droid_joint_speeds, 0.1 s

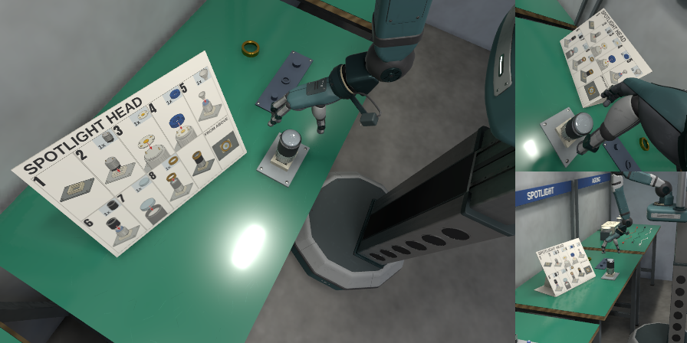R joints -21 61 136 -55 4, 389 146 185, -1 5 -100, 95 30 0, 91, tips 16 -9 124, 21 105 124, 5 89 126. Torso joints 908. Camera 345 534 757, 11 -39 -92, -89 -45 8

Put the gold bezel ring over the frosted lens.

[0.00, 0.00, 0.00, 0.00, 0.00, 0.00, 0.000, 0.000, 0.000, 0.010, 0.006, -0.004, 0.001, 0.018, -0.003, 0.000]
